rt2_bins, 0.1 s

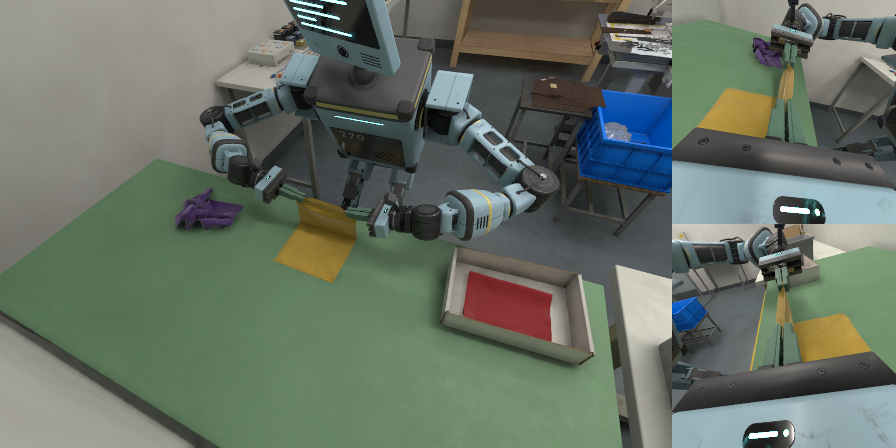R 465 -71 125, 0 98 -21, 100 1 1, 2. L 471 92 125, -1 -98 -21, -100 1 0, 2. Base. Camera 1038 339 751, -60 -31 -73, -41 91 -5

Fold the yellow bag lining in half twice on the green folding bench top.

0 142 128 126 123 163 118 255 142 128 126 135 162 137 255 128 128 128
